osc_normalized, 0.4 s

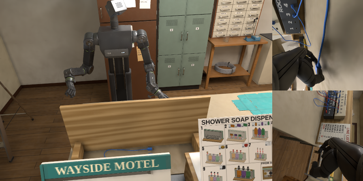R 417 -380 152, 55 -48 -68, 65 76 0, 16, tips 14 19 91, 14 60 91, 5 37 62, -8 34 55, -18 33 50. L 393 403 12, -16 71 -69, -97 -22 0, 4, tips 15 -26 90, 16 -50 92, 6 -37 54, -8 -34 49, -18 -34 44. Base. Camera 1722 93 1019, -84 3 -54, 6 100 -4

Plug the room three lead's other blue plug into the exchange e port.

[0.000, 0.000, 0.000, 0.000, 0.000, 0.000, 0.60, 0.000, 0.000, 0.000, 0.000, 0.000, 0.000, 0.000, 0.000, 0.000, 0.000, 0.000, 0.000, 0.000, 0.000, 0.000, 0.180, -0.098, 0.181, 0.010, -0.001, -0.507, 1.00, 0.001, -0.005, -0.001, 0.000, 0.007, -0.002, 0.000, -0.006, -0.011, 0.000, 0.000, 0.000, -0.002, -0.007, -0.005, 0.000, 0.000, 0.000]
